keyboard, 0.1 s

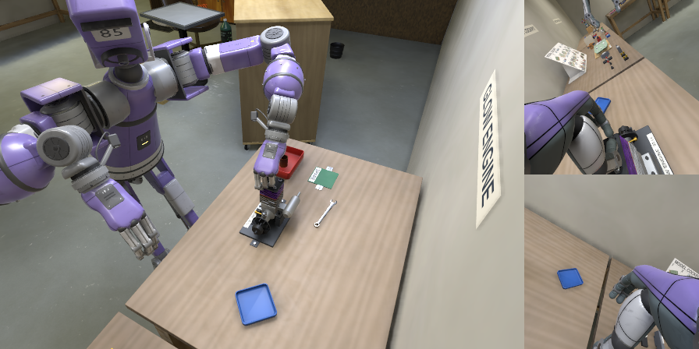R -260 533 396, 0 100 0, 78 0 -62, 69, tips 15 5 125, 21 89 125, 4 89 126, -12 89 122. L 2 637 648, 1 100 0, 35 -1 94, 0, tips 18 -36 107, 18 -56 108, 7 -45 63, -10 -43 56. Base. Camera 796, 0 68 74, 100 1 0

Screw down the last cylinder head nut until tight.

L> a1 e10
